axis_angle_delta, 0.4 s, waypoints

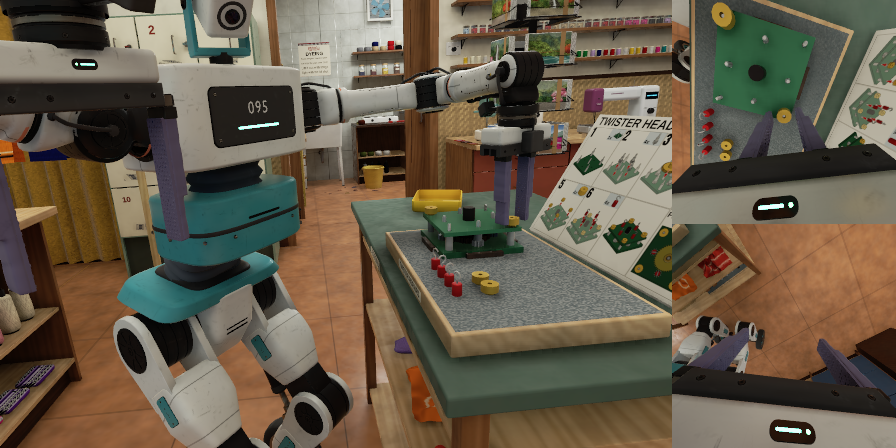R 330 -386 218, 0 0 -100, 0 -100 0, 128. L 522 263 104, 0 0 -100, 46 89 0, 42. Base. Camera 707 -564 333, -56 78 -28, 82 57 -6

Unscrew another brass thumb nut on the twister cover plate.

right position: 0.0 0.0 0.0
left position: 0.0 0.0 -0.5; rotation: 0.02 0.00 -1.00 1.1; gripper: 0.0
base: 0.0 0.0 0.0
